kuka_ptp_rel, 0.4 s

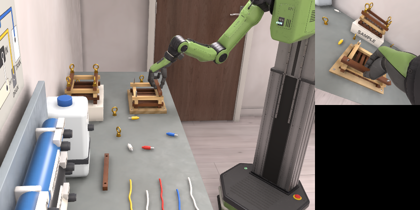R joints 28 18 85 -85 36, 607 -325 93, -1 9 -100, 78 -63 -7, 12, tips 14 34 125, 21 60 126, 4 62 126, -10 40 66. Torso joints 795. Base. Camera 1735 875 784, -62 -66 -43, -74 67 5

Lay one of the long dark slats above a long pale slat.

PTP_REL {A1 -0.14, A2 -0.03, A3 -0.08, A4 0.21, A5 0.15}
GRIP(0.0)
SET_thumb({thumb_x -0.6, thumb_y -5.2, thumb_z 1.6})
SET_index({index_x 0.2, index_y 1.6, index_z 0.6})
